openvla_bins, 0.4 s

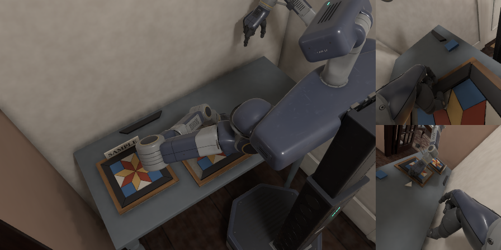R 287 -372 1311, 7 59 81, -83 48 -28, 53, tips 15 0 124, 15 93 126, 6 43 74, -10 40 66, -22 39 60. L 178 46 1327, 11 63 77, -86 45 -24, 13, tips 17 -27 107, 17 -67 108, 6 -45 63, -10 -42 56, -22 -41 51. Base. Camera 1133, -8 -59 -81

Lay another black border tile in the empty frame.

128 128 128 128 128 128 140 128 128 128 128 128 128 128 128 128 128 128 128 128 128 128 128 131 131 128 128 128 0 128 128 128 128 128 128 128 128 128 128 128 128 128 128 128 128 128 128
